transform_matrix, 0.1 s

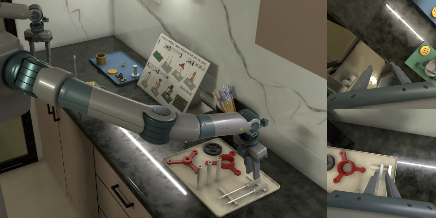R 557 -813 72, 24 -8 -97, -32 -95 0, 28. L 577 439 140, 0 1 -100, 50 -87 0, 67. Base. Camera -673 -1359 1140, 67 53 -52, 63 -78 1
right matrix: 0.916 -0.320 0.242 0.557 -0.311 -0.947 -0.077 -0.813 0.254 -0.005 -0.967 0.072; gripper: 0.028
left matrix: 0.867 0.499 0.002 0.577 0.499 -0.867 0.006 0.439 0.005 -0.004 -1.000 0.140; gripper: 0.067
base: 0.000 0.000 0.000

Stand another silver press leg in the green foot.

right matrix: 0.915 -0.322 0.243 0.558 -0.311 -0.947 -0.083 -0.813 0.257 0.001 -0.967 0.068
left matrix: 0.867 0.499 0.002 0.577 0.499 -0.867 0.006 0.439 0.004 -0.004 -1.000 0.140
